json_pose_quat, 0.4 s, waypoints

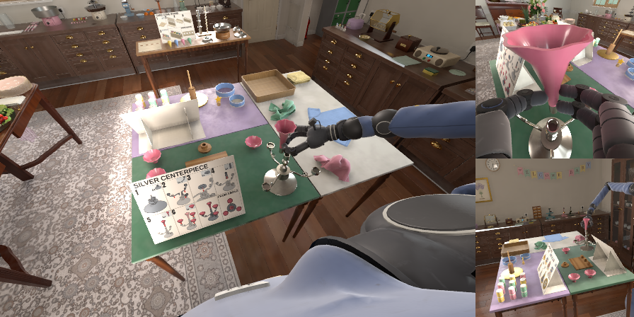R 588 -476 288, 57 65 -50, 76 -65 0, 14, tips 0 -22 160, 15 15 160, -15 13 160. Base. Head -24 49. Camera 122 -68 880, 60 -25 -76, -41 -91 -2
{"arm": {"position": [0.588, -0.476, 0.288], "rotation": [0.207, -0.788, -0.360, -0.454], "gripper": 0.014, "thumb": [0.000, -0.022, 0.160], "index": [0.015, 0.015, 0.160], "middle": [-0.015, 0.013, 0.160]}, "base": [0.000, 0.000, 0.000], "head": [-0.418, 0.855]}

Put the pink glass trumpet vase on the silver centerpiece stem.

{"arm": {"position": [0.582, -0.485, 0.287], "rotation": [0.214, -0.789, -0.357, -0.452], "gripper": 0.000, "thumb": [0.000, -0.002, 0.147], "index": [0.015, 0.000, 0.152], "middle": [-0.015, -0.002, 0.152]}}
